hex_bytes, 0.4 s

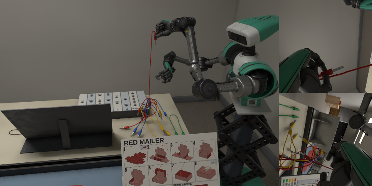R 126 667 1381, -74 45 -50, 55 -2 -83, 18, tips 17 24 107, 17 70 108, 6 44 75, -10 40 66, -21 39 60. L 77 358 1296, -88 47 11, -12 1 -99, 1, tips 17 -34 106, 19 -56 108, 6 -45 62, -11 -43 56, -22 -42 51. Base. Camera 924, 0 48 88, 100 0 0

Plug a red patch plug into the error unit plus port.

7F284E86877D7E57ACD098008008008008008008008008008008008008008008007CB7CA83081B7BB81DFFF800800800800800800800800800800800800800800800800800800
